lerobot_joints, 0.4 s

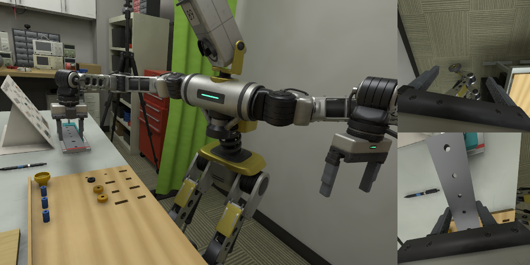R joints 67 73 -62 101 -95 97 -49, 415 -393 119, 0 0 -100, -97 24 0, 56. L joints 81 128 -64 133 -73 99 -113, 170 450 206, 0 0 -100, 86 -51 0, 110. Torso joints 312. Base. Camera 743 481 441, -74 -60 -30, -65 75 11
{"right_j1.pos": 67.3, "right_j2.pos": 73.1, "right_j3.pos": -62.4, "right_j4.pos": 101.4, "right_j5.pos": -95.2, "right_j6.pos": 96.8, "right_j7.pos": -49.5, "right_grip.pos": 51, "left_j1.pos": 80.6, "left_j2.pos": 127.8, "left_j3.pos": -64.2, "left_j4.pos": 132.7, "left_j5.pos": -73.2, "left_j6.pos": 99.2, "left_j7.pos": -112.9, "left_grip.pos": 100, "t1.pos": 312.3, "forward.pos": 0.0, "left.pos": 0.0, "turn_left.pos": 0.0}

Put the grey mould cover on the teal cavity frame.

{"right_j1.pos": 64.7, "right_j2.pos": 85.7, "right_j3.pos": -60.8, "right_j4.pos": 96.4, "right_j5.pos": -91.5, "right_j6.pos": 94.2, "right_j7.pos": -65.6, "right_grip.pos": 40, "left_j1.pos": 80.6, "left_j2.pos": 127.8, "left_j3.pos": -64.2, "left_j4.pos": 132.7, "left_j5.pos": -73.2, "left_j6.pos": 99.2, "left_j7.pos": -112.9, "left_grip.pos": 100, "t1.pos": 312.4, "forward.pos": -0.1, "left.pos": 0.0, "turn_left.pos": 0.0}
